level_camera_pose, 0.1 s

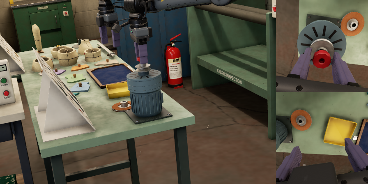R -156 387 1878, 0 100 0, -53 0 85, 94. L -31 421 1675, 0 100 0, -26 0 97, 44. Base. Camera 644, -3 31 95, 99 11 0
R461597719500600500447500585094 L492605669500600500474500597044 B500500500

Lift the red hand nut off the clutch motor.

R461597720 L493606669500600500481500598044
